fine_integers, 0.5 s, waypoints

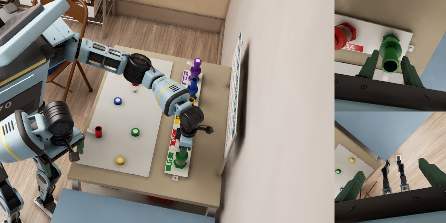R 494 -62 427, 0 0 -100, 0 -100 0, 110. L 601 432 122, -1 0 -100, 56 -83 0, 46. Base. Camera 1117 -453 1534, -38 53 -76, 73 68 11
49441,-6222,42675,-31405,-3,-20,11000,60109,43197,12179,30036,9192,-161,4597,0,0,0

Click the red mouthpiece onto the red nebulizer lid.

49490,-6201,42582,-31407,-2,-1,11000,59573,43035,14870,30040,9168,-138,5197,-14,12,5
